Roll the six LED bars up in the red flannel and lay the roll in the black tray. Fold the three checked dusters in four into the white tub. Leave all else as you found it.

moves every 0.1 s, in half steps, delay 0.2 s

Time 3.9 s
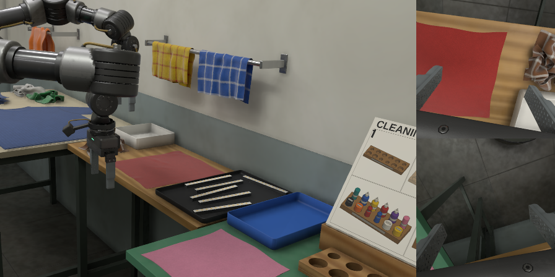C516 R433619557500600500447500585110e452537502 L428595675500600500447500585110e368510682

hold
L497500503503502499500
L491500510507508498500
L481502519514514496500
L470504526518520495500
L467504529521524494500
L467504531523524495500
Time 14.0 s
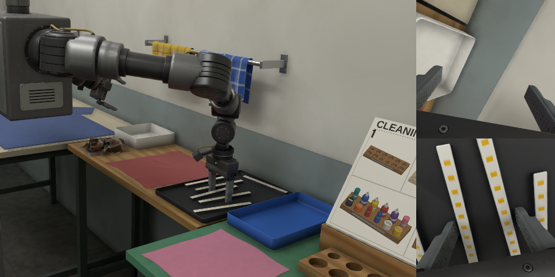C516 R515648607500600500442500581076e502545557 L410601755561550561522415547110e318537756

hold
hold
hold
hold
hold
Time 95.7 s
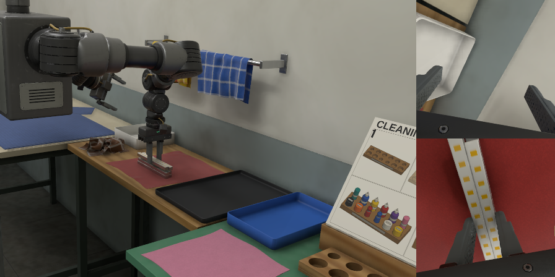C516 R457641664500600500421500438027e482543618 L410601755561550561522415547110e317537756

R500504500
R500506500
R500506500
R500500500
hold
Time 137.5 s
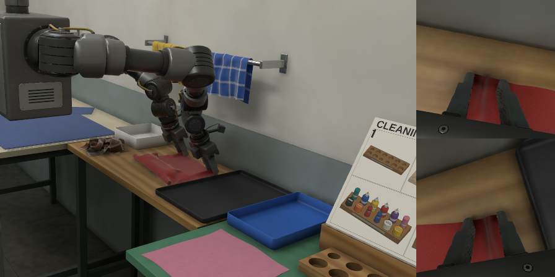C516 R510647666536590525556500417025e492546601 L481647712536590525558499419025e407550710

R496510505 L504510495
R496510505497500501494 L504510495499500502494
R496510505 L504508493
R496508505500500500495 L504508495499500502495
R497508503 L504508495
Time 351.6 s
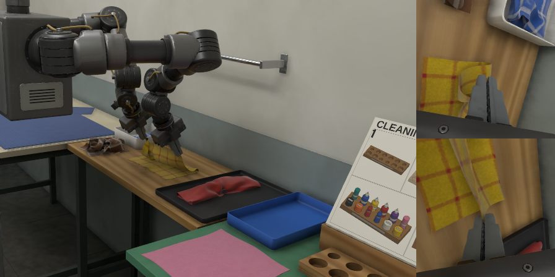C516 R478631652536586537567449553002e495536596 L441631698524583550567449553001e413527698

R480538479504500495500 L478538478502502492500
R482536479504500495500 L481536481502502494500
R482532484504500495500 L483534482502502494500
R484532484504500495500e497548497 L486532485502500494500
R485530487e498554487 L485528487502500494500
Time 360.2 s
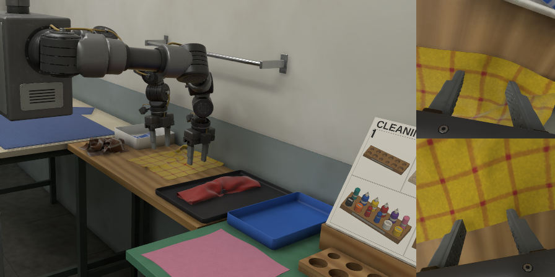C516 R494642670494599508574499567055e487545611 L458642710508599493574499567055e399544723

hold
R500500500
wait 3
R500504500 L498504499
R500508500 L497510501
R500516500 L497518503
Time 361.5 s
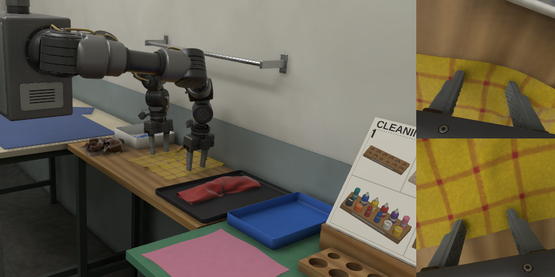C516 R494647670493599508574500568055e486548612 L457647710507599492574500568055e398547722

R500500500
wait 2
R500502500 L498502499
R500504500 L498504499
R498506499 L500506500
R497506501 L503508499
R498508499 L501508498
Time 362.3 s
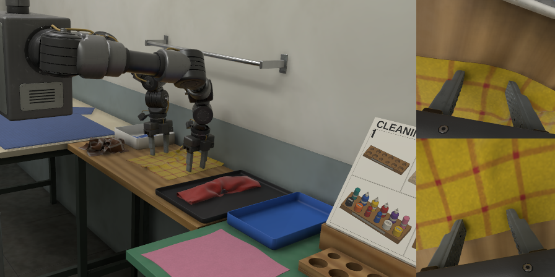C516 R494648670493599508573500568055e486549612 L457648710507599492574500568055e398548722

L501510498499500502500
R500506500499500502495 L500510500499500502495
hold
R500508500 L500508500
L498508499500500500497
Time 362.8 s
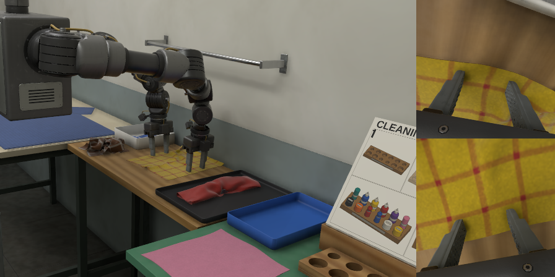C516 R494648670493599508573500568050e485549613 L457648710507599492574500568050e399548721

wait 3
R500506500
hold
L500508500500500500503
R500508500 L500508500500500500503
L500508500500500500503
L500508500500500500503
R500506500 L500508500500500500503
L500510500500500500503
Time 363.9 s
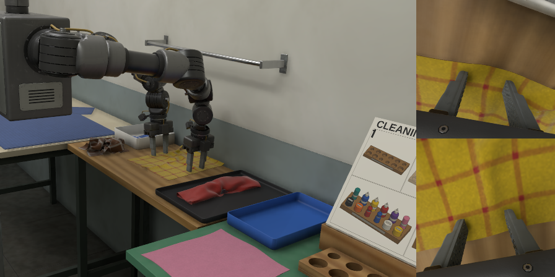C516 R494648670493599508574500568050e485549613 L457648710507599493574500568047e399548721

R500508500 L500508500500500500497
hold
hold
hold
R500506500 L499510502
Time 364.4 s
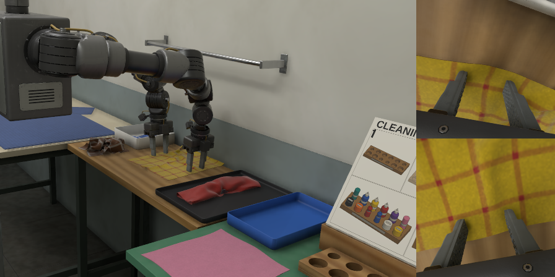C516 R494648670493599508573500568050e485549613 L457648709507600493574500567047e399548721

hold
R500508500 L499508502
hold
L499508502500500500503
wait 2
L499510502
L500510500500500500497
R500506500
L499508502
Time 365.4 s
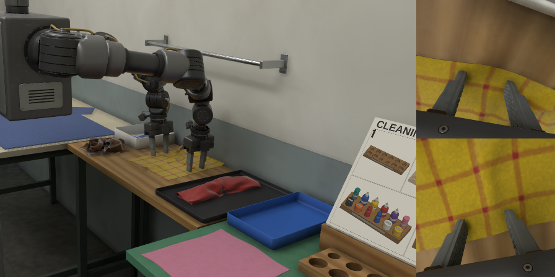C516 R494648670493599508573500568050e486549613 L457648710507599493574500567050e399548721

R500508500
hold
L499510502
hold
L499508502500500500503
hold
L499510502
hold
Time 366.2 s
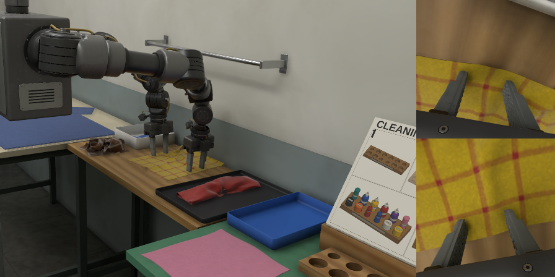C516 R494648670493599508573500568050e485549613 L457648710507599493574500567050e399548721

L499508502500500500497
hold
hold
L499510502
hold
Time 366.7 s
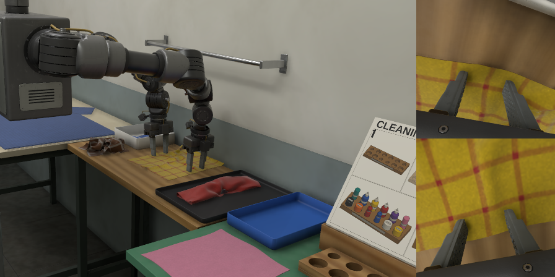C516 R494648670493599508573500568050e485549613 L457648710507599493574500567048e399548721

hold
L499508502
hold
L499510502500500500503
hold
R500506500
L498508499500500500497
R500508500500500500494 L498508499500500500493
hold
L499510502
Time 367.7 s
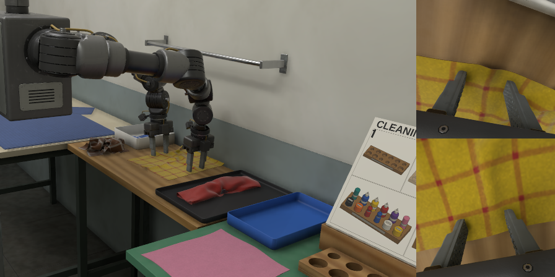C516 R494648670493599508573500568047e486549612 L457648709507599492574500567043e399548721

R500508500500500500497
L499508502
hold
R500508500499500502496 L499510502500500500494
hold
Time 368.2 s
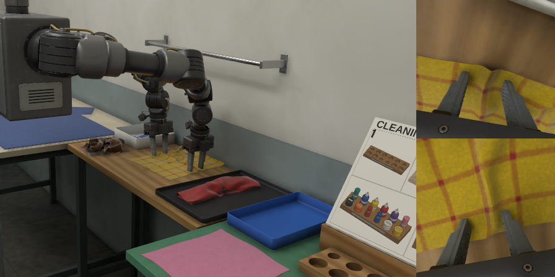C516 R494648670493599508573500568041e486549612 L457648709507599492574500567043e399548721

hold
L499508502
R500508500500500500494 L499508502500500500493
hold
R500508500500500500497
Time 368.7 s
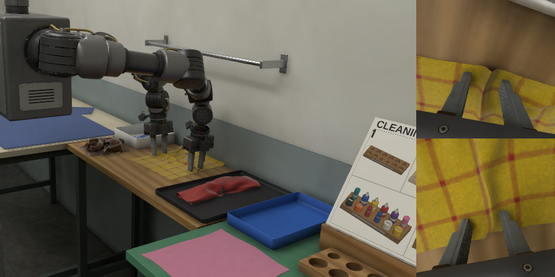C516 R494648670493599508573500568032e486549612 L457648709507599492574500567031e399548721

L499510502
R500506500499500502496 L499510502500500500494
hold
R500508500500500500497
L499508502
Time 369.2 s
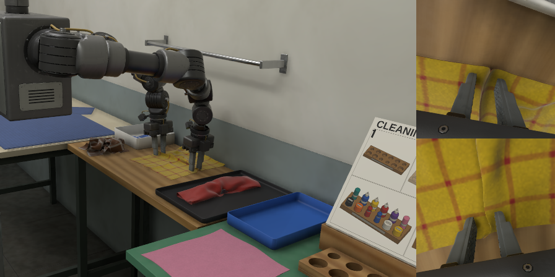C516 R494648670493599508574500568025e486549612 L457648709507599492574500567025e399548721

R500508500498500499496 L499508502499500502493
hold
R500508500499500502497
L500510500
R500508500500500500496 L500510500500500500494
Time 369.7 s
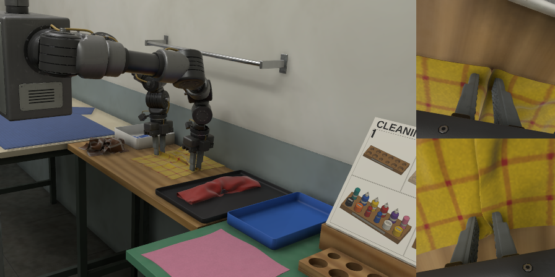C516 R494648670493599508574500568017e485549613 L457648709507599492574500567019e399548721

hold
R502508501500500500497 L499508502
hold
R501508498499500502497 L499510502500500500494
hold
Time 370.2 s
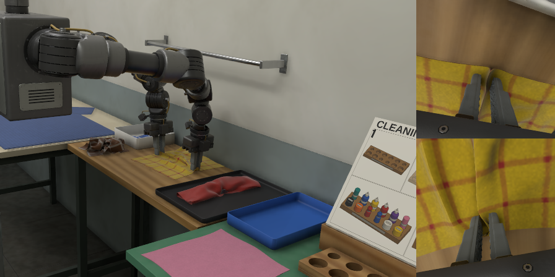C516 R494648670493599508574500568011e486549612 L457648709507599492574500567014e399548721

hold
R500508500 L499508502
hold
L499508502500500500495
hold
L500510500
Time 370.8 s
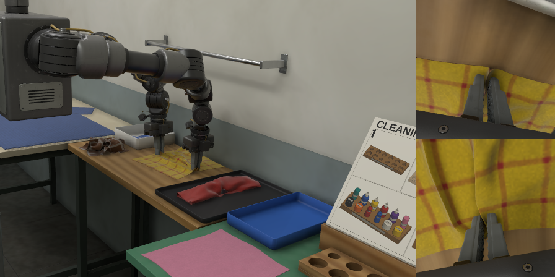C516 R494648670493599508574500568007e485549613 L457648710507599493574500567002e399548721

hold
hold
L500508500
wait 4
L499510502
hold
hold
L500508500
hold
R501510498
hold
R501508498 L500510500
hold
hold
L499508502
hold
hold
L500510500
hold
hold
L499508502
hold
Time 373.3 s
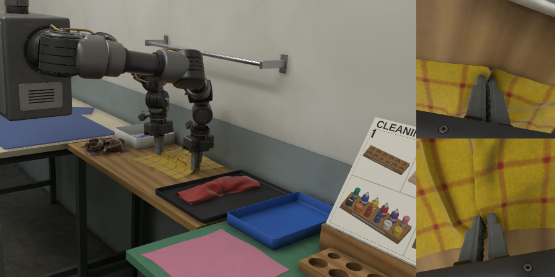C516 R494648670493599508574500568007e485549613 L457648710507599493574500567002e399548721

hold
L500510500
hold
L500508500
hold
R500510500
hold
R501508498 L499510502
hold
hold
L500508500
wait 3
L500510500
hold
hold
L499508502
hold
R500510500
L500510500
R501508498
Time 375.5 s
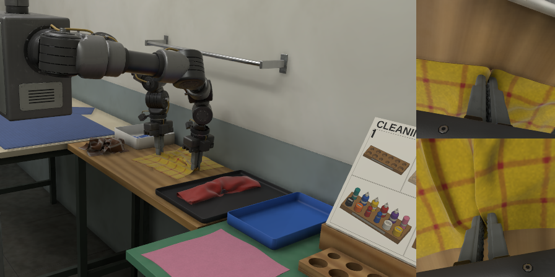C516 R494648670493599508574500568007e485549613 L457648710507599493574500567002e399548721

hold
L500508500
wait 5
R502502501500500500507
R501504498
hold
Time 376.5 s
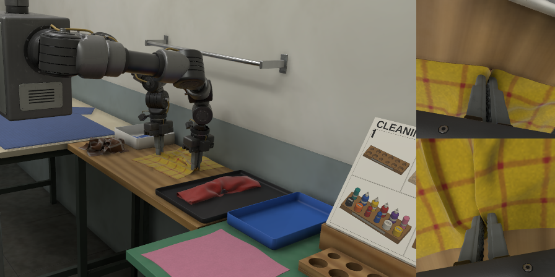C516 R494648670493599508574500568008e486549612 L457648710507599493574500567002e399548721

hold
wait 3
R500504500500500500493
R500504500500500500493
R500504500499500502493
hold
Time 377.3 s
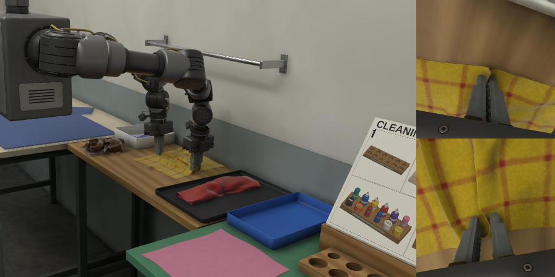C516 R494648670493599508574499568006e486549612 L457648710507599493574500567002e399548721

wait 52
R502502501
R502500501
R500498500
R500500500500500500495
hold
hold
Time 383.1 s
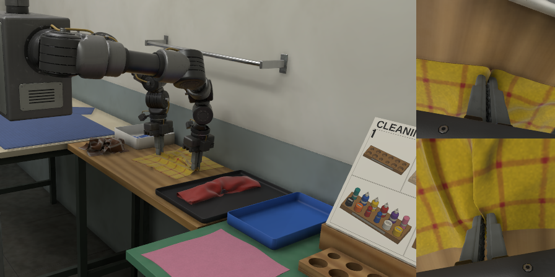C516 R494647670493599508574500568005e486549612 L457648710507599493574500567002e399548721

hold
hold
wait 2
R502502501498500499510
R502502501498500499507
hold
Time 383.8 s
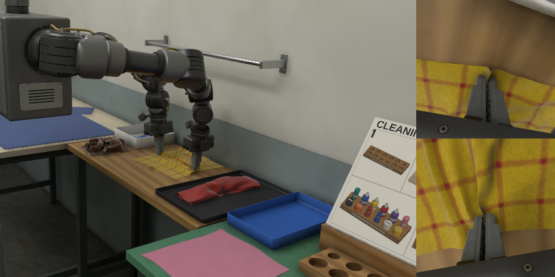C516 R494647670493599508574500568003e486548612 L457648710507599493574500567002e399548721

hold
hold
hold
R499500502500500500495
R499500502500500500495
hold
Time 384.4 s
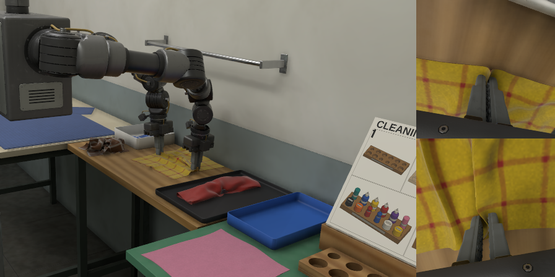C516 R494647670493599507574500568003e486548613 L457648710507599493574500567002e399548721

R502504501
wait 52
R502496501501500498500 L499502502
R503490499 L499494502502500501500
R503478499502500494500 L499480502504500499500
R501468498502500494500 L500466500506498500500
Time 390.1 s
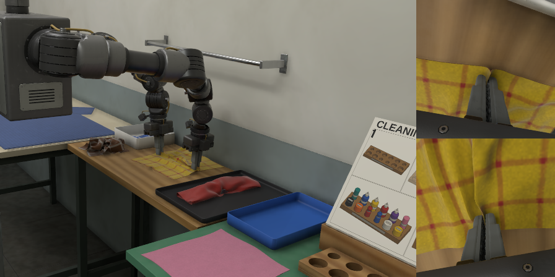C516 R494647670494600507574500568003e486548612 L457648710507600493574500567002e399548721

R499456497502500492500 L498454499508498501500
R497452497502502492500 L498450499508500501500
R498446499505502491500 L499446502509502497500
R497444501508502490500 L501440504509502492500
R496436501510504489500 L501434504510502489500
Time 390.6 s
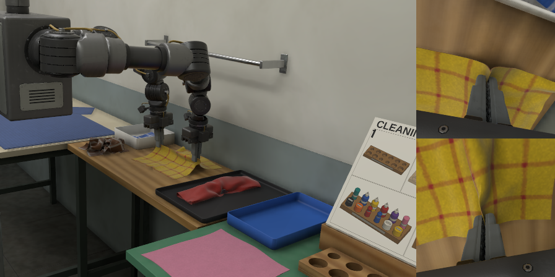C516 R494637670500599510574493567003e489540608 L457638710508600499574495567002e398540723

R492430499511504487500 L498430506513504487500
R491426501513504485500 L498428508513506485500e476442522
R491430503513504485500 L499430510514506483500
R492432506514506483500 L498432514514504483500
R491436508514506483500 L497436516514504483500
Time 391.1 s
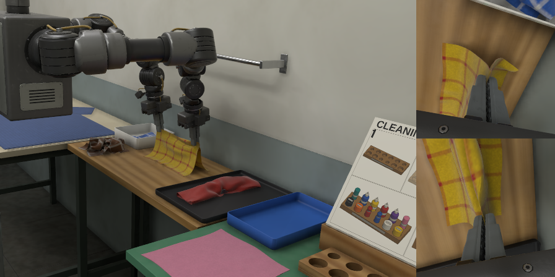C516 R492620670511597520574479563003e493529601 L457621712519598509574480564002e393528728

R491448510511504485500 L498450514513504485500
R492466506508504490500 L499464510509504490500
R495484503504502495500 L498482506504502495500
hold
hold
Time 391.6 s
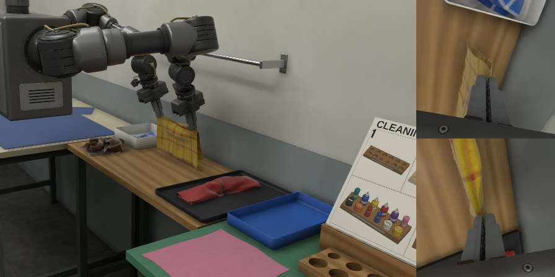C516 R490609672522594527574466558003e493523599 L456610715529594517574467559002e388521732

hold
hold
hold
R500500500
hold
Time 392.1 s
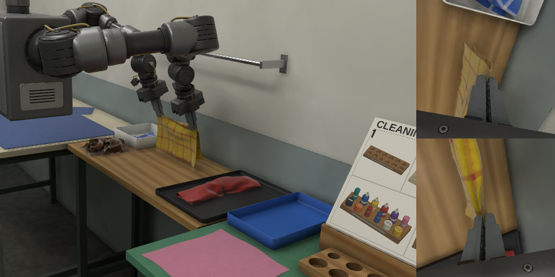C516 R490609672522594527574466558003e493523599 L456610715530594516574467559002e388521732

hold
hold
hold
hold
hold
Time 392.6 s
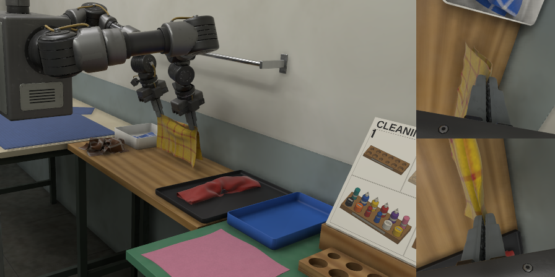C516 R490609672522594527574466558003e493523599 L456610715529594516574467559002e388521732

hold
hold
R498506499501500498500 L501504498504500499500
R499512497501502496500 L499510496507500498500
R495524496500502494500 L496520492509498499500
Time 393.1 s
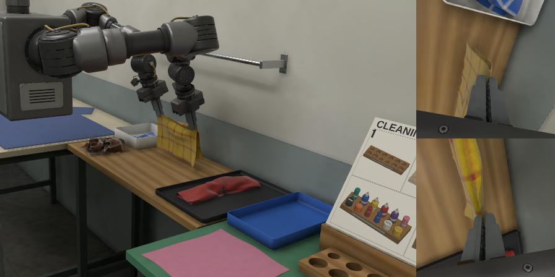C516 R490610672522594527574466558003e493523599 L457610715530594517573466559002e388521732

R492530493501502492500 L490526491509498497500
R485534489503500490500 L485532489510498495500
R480534485505500491500 L481534487509500492500
R476534482507500492500 L476534482507500492500e504520499
R475536479507500492500 L475534479507500492500e505518497
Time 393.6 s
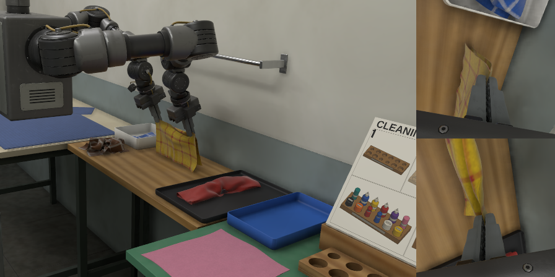C516 R488617670528592529572460557003e493527601 L454617712532591524572460557002e390525730

R474536477508500490500 L472536476508500490500
R470538476508500490500 L470540476508500490500
R468538477507500492500 L468540475507500492500
R468540475507500492500 L468540477507500492500
R466542474507500492500 L468540475507500492500
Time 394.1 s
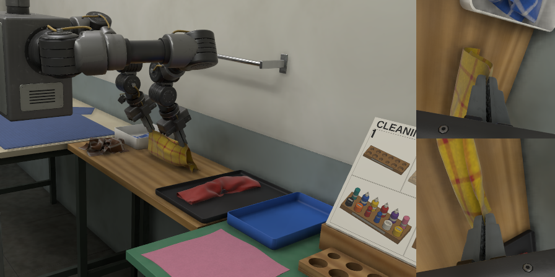C516 R481625665535587534568451554003e493535601 L448626707539587529568451554002e392531730

R467542472507500492500 L466540474507500492500
R466540474507500492500 L467542472507500492500
R466540474507500492500 L466542474507500492500
R466540474507500492500 L468540475506500494500e524540472
R468540475504500493500 L468538477506500494500e525538468
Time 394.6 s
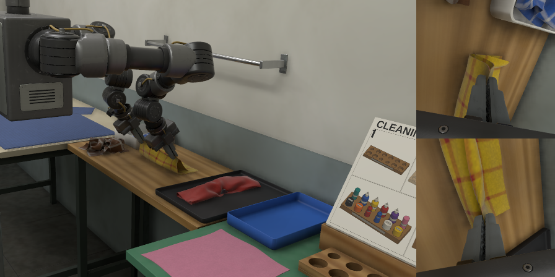C516 R473635658541583539565444551003e491544605 L440635701545583534565444551002e396541726

R472536476504500493500 L470534476506500494500e526540466
R473530479504500493500 L471532478e521538467
R476524482504500495500 L476526482504500495500e521530467
R476522482503500497500e476524528 L478524482504500495500e528520461
R485516487e479510527 L483518486e523508461
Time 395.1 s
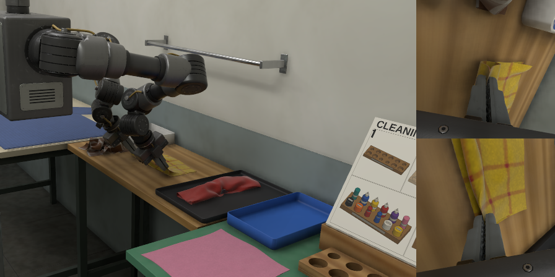C516 R466643653545579542562438549003e486554611 L433643695549579537562439549002e401550718

R489512490501500496500e479504527 L490510491e523502468
Re488502517 L495504496e512498483
R498504499 Le504498493
hold
hold
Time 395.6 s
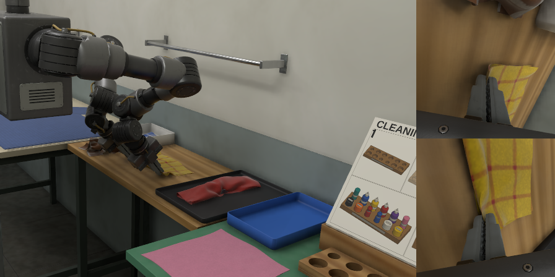C516 R464646651546577543560437548003e482555616 L430646693550578538561437548002e405551712

hold
hold
R500500500499500502504 L499498502500500500510
R500498500499500502506 L499498502500500500507
R501496498499500502500 L498496499
R499494497499500502507 L499494497500498500508
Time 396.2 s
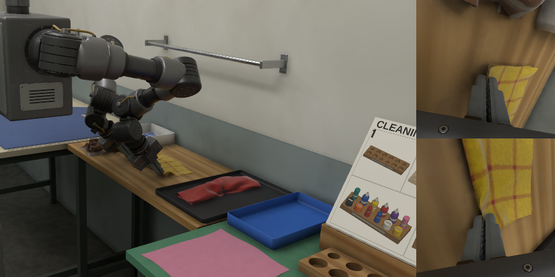C516 R464646651546578543561437548008e482555615 L430646694550578538561437548006e405550713

R497494497 L497492497
R497494497499500502500 L496492499497500501507
R493496496497500501500e494486511 L493494496e504490499
R490496492497500503500e489480520 L489496494497500501500e509482486
R484496491e482482528 L487496487499500502500e521484473
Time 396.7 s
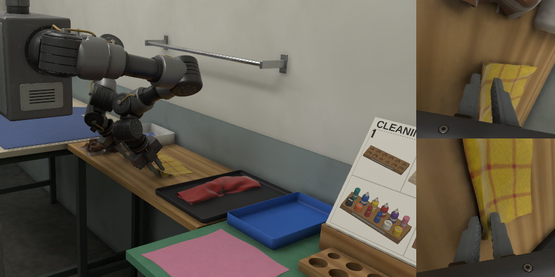C516 R463645650545579542562439549015e483554615 L430644693550578537561438549016e405549713

R483494486499500502505e481484527 L485494487499500504503e519484473
R485490487497500503500e483478526 L483490486498500506500e512482483
R487484489496500505509e490468518 L485486489496500505504
R490478492494500506500 L490478492494500506500
R491472495493500508504 L494474494493500508505
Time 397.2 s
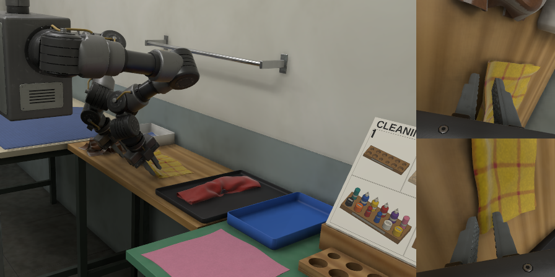C516 R460643648543581541563441550024e479548621 L426642690547581536563441550023e409545708

R497470497492500510500 L497470497493500508500
R500470500492500510500 L501468498493500508500
R502474501493500508500 L502474501493500508500
R501480503 L502480501
R501490503497500503500 L500490500497500503500
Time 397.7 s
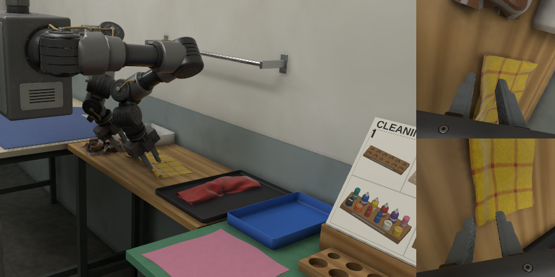C516 R459636647537586536567449553028e483539617 L426636689542585531567448553028e405536714

R499496502499500502503 L499496502499500502503
hold
hold
hold
hold
